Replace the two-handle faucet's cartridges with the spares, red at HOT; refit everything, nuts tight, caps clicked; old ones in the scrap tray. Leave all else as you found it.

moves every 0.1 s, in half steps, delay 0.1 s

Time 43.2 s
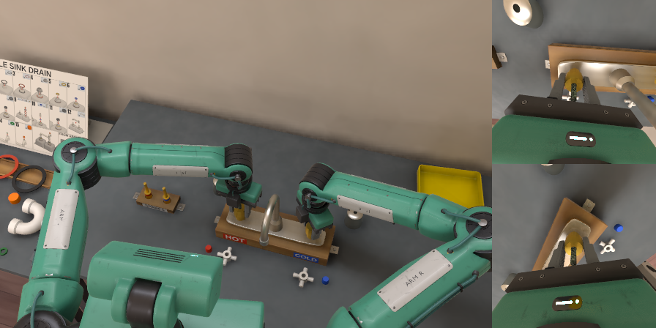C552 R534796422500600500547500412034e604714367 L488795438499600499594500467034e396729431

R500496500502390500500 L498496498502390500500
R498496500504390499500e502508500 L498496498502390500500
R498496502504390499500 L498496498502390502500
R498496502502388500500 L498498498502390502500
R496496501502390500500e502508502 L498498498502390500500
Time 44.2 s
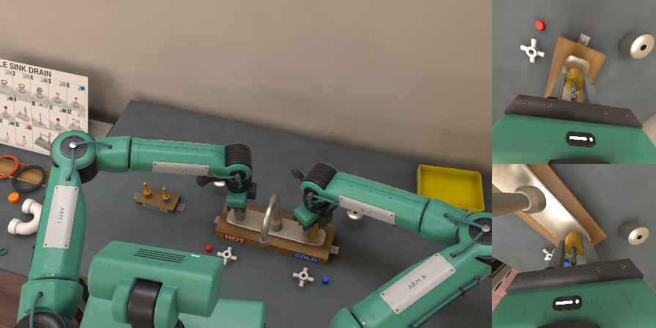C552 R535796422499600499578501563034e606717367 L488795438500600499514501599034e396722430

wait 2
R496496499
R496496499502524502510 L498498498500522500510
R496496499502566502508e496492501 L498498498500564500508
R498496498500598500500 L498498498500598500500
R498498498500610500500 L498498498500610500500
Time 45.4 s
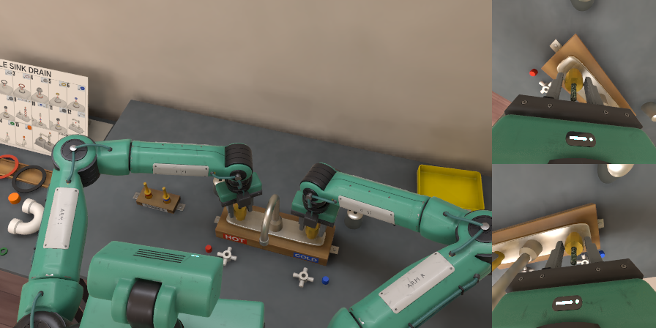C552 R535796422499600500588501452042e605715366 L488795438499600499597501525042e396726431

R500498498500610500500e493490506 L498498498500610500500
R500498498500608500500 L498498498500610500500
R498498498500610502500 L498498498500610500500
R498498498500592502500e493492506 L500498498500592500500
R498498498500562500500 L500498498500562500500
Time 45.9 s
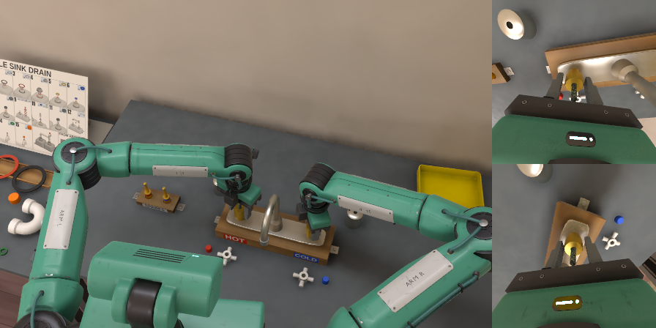C552 R535796422500600501509501400042e604713366 L488795438499600500574501432042e395729431

R498498498500540500500 L498498498500540500500
R498498498500530500500 L498498498500530500500
R500498498500530500500 L498498498500528500500
R498498498500530500500 L497498496500530500500
R493498497500528500500e478458511 L497498496500530500500
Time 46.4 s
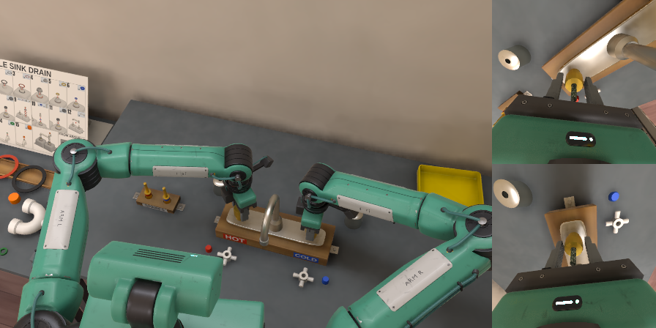C552 R535796422500600501468501405042e604712367 L488795438499600501541501409042e395730431

R496498499500508500460e467432509 L498498498500510500460
R498494498500458500460e495492503 L498498498500458498460
R500496498500414498460e526558497 L498498498502412498460
R501496496500394500500 L498498498502392500500
R500496498502388500500 L498498498502388500500e506488499
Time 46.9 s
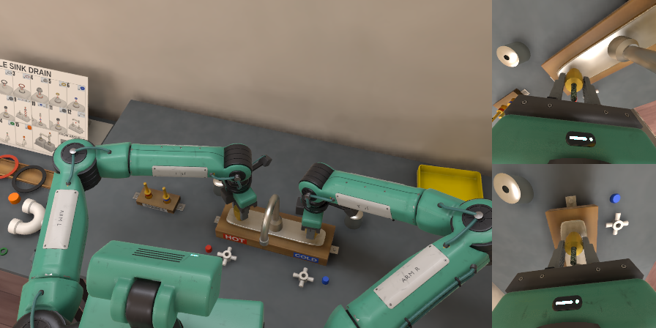C552 R534796422500600500485500401034e603709367 L488795438500600500556500417035e395730431

R500496498502390500500 L498498498502388500500
R500496498502390500500 L498498498502390500500
R500496498502390500500e502508500 L498498498502390500500
R500496500502388500500 L498498498502390500500
R498496500502390500500 L498498498502390500500
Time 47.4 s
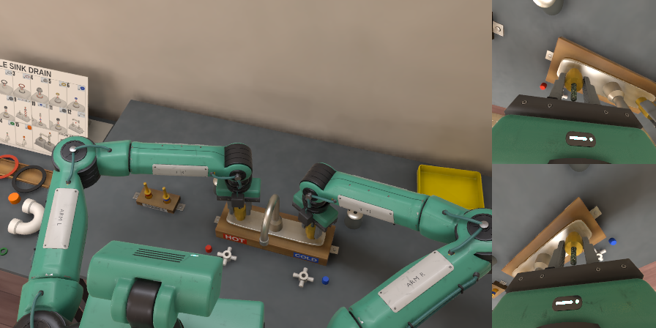C552 R534796422499600500574500433034e605714367 L488795438500600499600500501035e396727431

R498496500504390499500e502508502 L498498498502390500500e505484497
R498496500504390499500 L498498498502390500500
R498496500502390500500 L498498498502390500500
R498496500502390500500e500508502 L500498498502390500500
R496496501502422500510 L500498498502422500510
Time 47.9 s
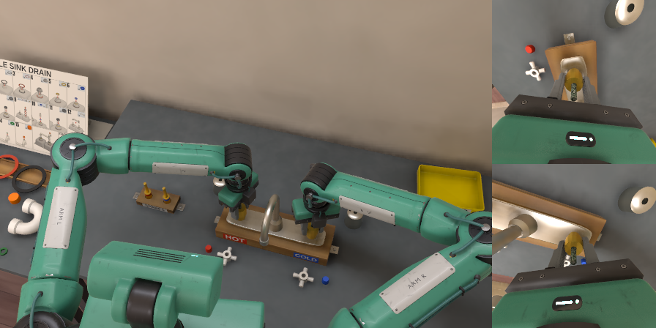C552 R535796422499600500597501525034e606717366 L488795438500600499554501584035e396724430

R496496499502504500508 L498498498500504500508
R498498498500576500500 L498498498500576502500
R498500498500606500500e496492503 L498498498500606500500
R498498498500610500500 L500498498500610500500
R498496498500610500500 L496500499500610500500
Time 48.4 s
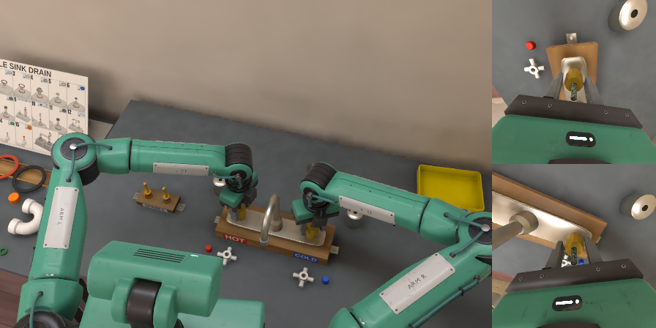C552 R535796422499600500599501514042e605716366 L488795438500600499564501577043e396724431

R498498498500610502500e496492503 L498498498500610500500
R500498498500610502500 L498498498500610500500
R500498498500610500500 L498498498500610500500
R498498498500610500500e495492505 L498500498500610500500
R498498498500610500500 L498498498500610500500
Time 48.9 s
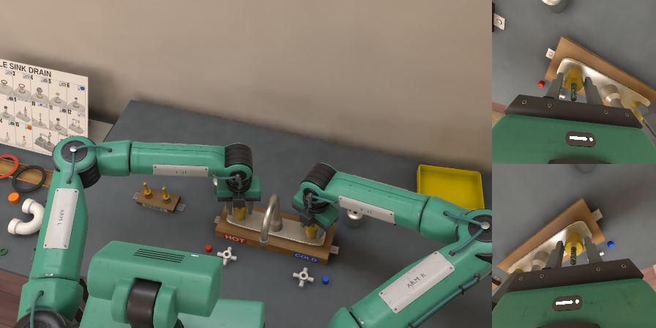C552 R535796422500600501566501425042e605714366 L488795438499600500599501489043e396728431

R498498498500610500500e493486506 L498498498500610500500
R498498498500598500500 L500498498500598500500
R498498498500570500500 L500498498500570500500
R500498498500544500500 L498498498500544500500
R500498498500532502500 L498498498500532500500
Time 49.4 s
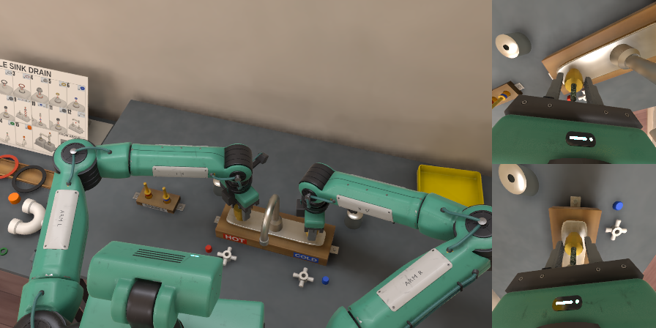C552 R535796422501600501485501401042e604712367 L488795438500600501556501417043e395730431

R498496498500530502500 L498498498500530500500
R497496496500530500500e493492506 L498498498500530500500
R493498497498530500500e476454511 L498498498500530500500
R496498499500510500460e467434509 L498498498500510500460
R498496500502458498460e496494503 L498498498500458500460e504492499
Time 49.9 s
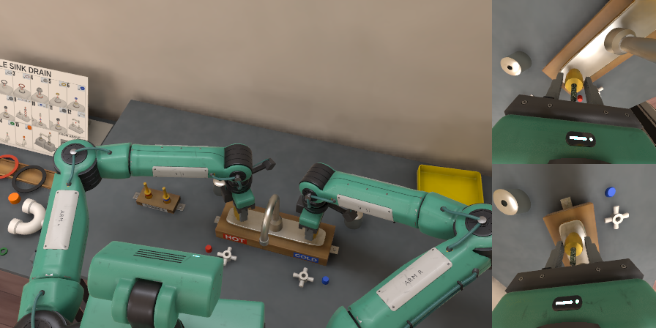C552 R534796422500600500458500409042e602708367 L488795438500600501531501405043e395731431

R500496498502412498460e526558497 L498496498500412498462
R499496496500392500500 L498496498502392500500
R500496498500392500500 L498496498502390500500
R500496498500390498500 L498496498502388500500
R500496498502390498500e502508502 L498494498502390500500
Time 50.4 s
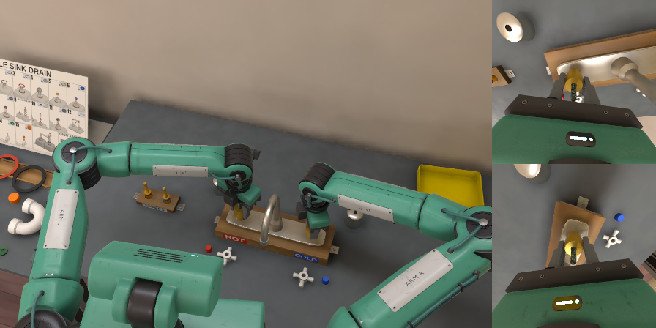C552 R534796422500600500525500403034e604713367 L488795438500600500584500445034e395729431

R500496498502390500500 L498496498502392500500
R498496498502390500500 L498496498500390500500
R498496498502390498500e502510502 L498496498500388500500
R498496498502390498500 L498496498500390500500e504484497
R498496498500390498500 L497496496502390500500
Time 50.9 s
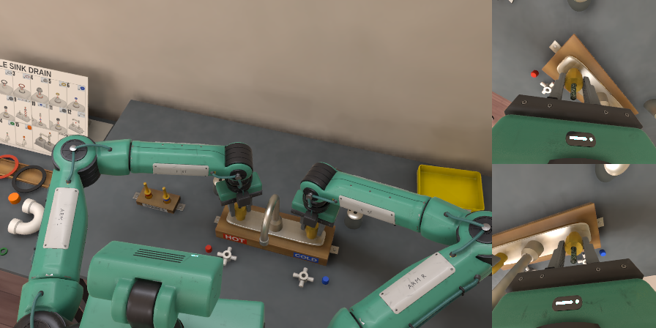C552 R535795422499600501594501467034e605716366 L488794438499600500592501540034e396726431

R498496498500390500500e500504502 L500496498502390498500
R498496498500390500500 L498496498502390498500
R498496498502408500500 L498496498500408500500
R498498498500448500500 L498496498500448500500
R498498498500482500500
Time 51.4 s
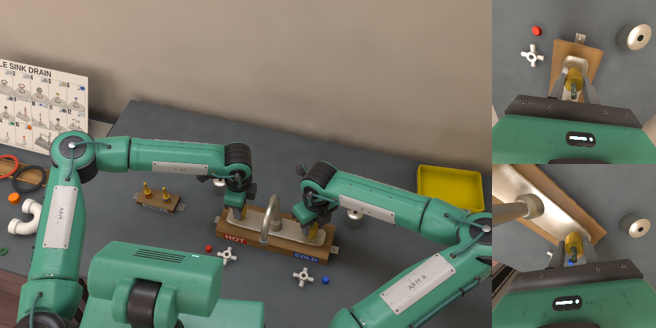C552 R535795422499600500582501557034e606717366 L488794438500600500521500598034e396722430

hold
L497498496500500500500
hold
hold
R498480498 L498474498
R498462498 L498450498
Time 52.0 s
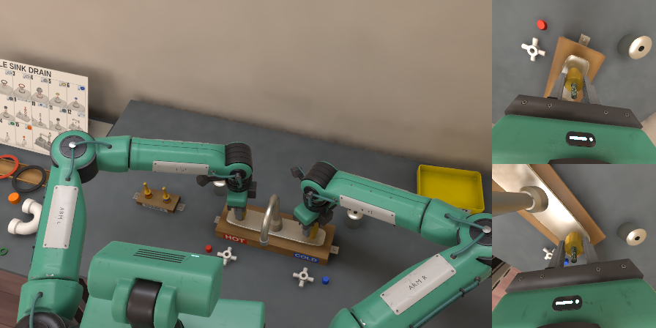C552 R535795422499600500577501564034e606718366 L488794438500600499514501599034e396721430

R497444496e496476493 L498428498
R497434496 L498420498500502500500
R497430496 L498424500500514500500
R498436498500498500500 L501440504500530500500
R501446506500488500500 L504458518500554500500
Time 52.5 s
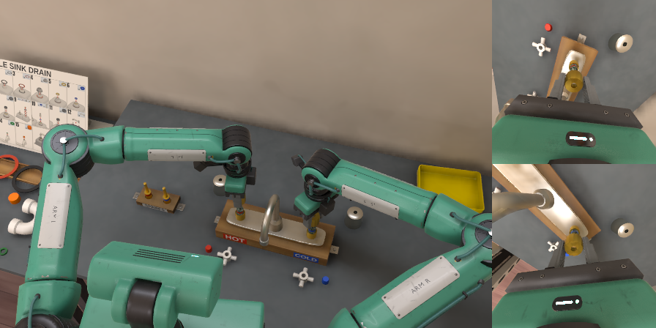C552 R534782422499600500577501564034e606713363 L488777438500600499517501598034e395713428

R507460515500476500500 L507474533500574500500
R515474536500464498500 L508488547500586500500
R523486554500454498500e488498523 L509498555500588500500
R530504569500450500500e486504529 L510510559500588500500
R535522573502450500500 L510520559500588500500
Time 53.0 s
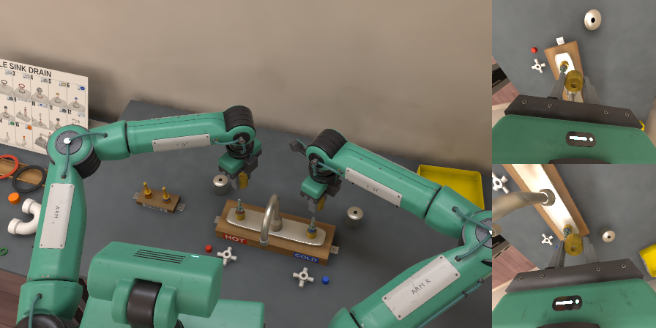C552 R538773429499600499559501581034e605711365 L490772448499600499573501569034e399716429

R534540569502450500500 L510530557500588500500
R529554562502452498500 L511540555500588500500
R523568553502456498500 L508552549502588500500
R517576542502456500500 L507562544502588500500
R512582530502458500500e489534529 L505570536500588500500
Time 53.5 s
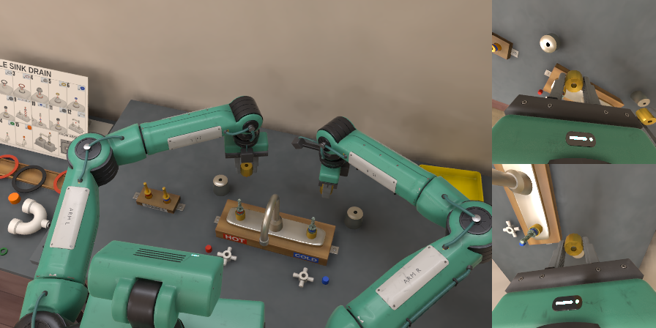C552 R546785447500600499520501598034e602717373 L493781463499600499600501497034e406725430

R508584521502460500500e489534527 L504574528500586500500
R505582513502464500500e491538524 L504582520500588498500
R503576505500470500500e492534520 L500584512500584498500
R500560500500482500500 L499578506500566500500
R498544498500492500500 L498564500502544500500
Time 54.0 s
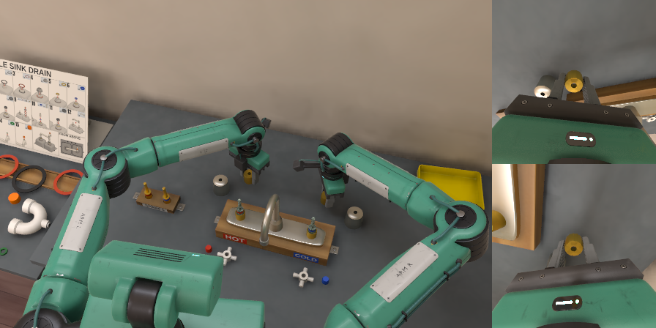C552 R549806452499600499485501599034e600726378 L495802471499600500569500427034e410738431

R498526498 L498544498502522500500
R498514498 L497524496
R497504496 L497508496
hold
hold
